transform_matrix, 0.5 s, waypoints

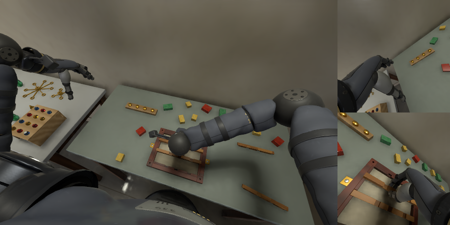R 386 51 38, -8 2 -100, 100 -5 -8, 8, tips 15 35 125, 24 58 126, 6 59 125, -10 41 57, -20 38 56. L 399 462 289, 0 0 -100, -100 0 0, 96, tips 15 12 123, 21 -106 124, 4 -106 125, -13 -107 122, -28 -104 102. Base. Camera 121 21 635, 58 17 -80, 28 -96 0
right matrix: 0.047 0.996 -0.080 0.386 0.999 -0.046 0.021 0.051 0.017 -0.081 -0.997 0.038; gripper: 0.008; thumb: 0.015 0.035 0.125; index: 0.024 0.058 0.126; middle: 0.006 0.059 0.125; ring: -0.010 0.041 0.057; little: -0.020 0.038 0.056
left matrix: -0.001 -1.000 0.000 0.399 -1.000 0.001 -0.001 0.462 0.001 0.000 -1.000 0.289; gripper: 0.096; thumb: 0.015 0.012 0.123; index: 0.021 -0.106 0.124; middle: 0.004 -0.106 0.125; ring: -0.013 -0.107 0.122; little: -0.028 -0.104 0.102
base: 0.000 0.000 0.000

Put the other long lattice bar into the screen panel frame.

right matrix: 0.047 0.996 -0.080 0.390 0.999 -0.046 0.020 0.050 0.016 -0.081 -0.997 0.036; gripper: 0.000; thumb: 0.018 0.058 0.116; index: 0.022 0.048 0.122; middle: 0.005 0.049 0.121; little: -0.019 0.038 0.057
left matrix: -0.001 -1.000 0.000 0.399 -1.000 0.001 -0.001 0.462 0.001 0.000 -1.000 0.290
